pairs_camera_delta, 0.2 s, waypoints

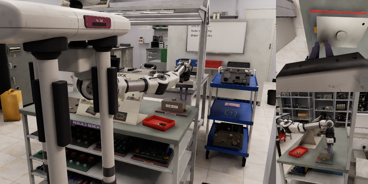R 297 39 1530, 0 97 24, -98 -5 18, 19. Base. Camera 514, 1 -97 -25

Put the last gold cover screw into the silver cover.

position x=+0 y=+1 z=+0 rotation rx=+0.2 ry=-0.5 rz=-0.1 | base forward=+0 left=+0 turn_left=+0.0
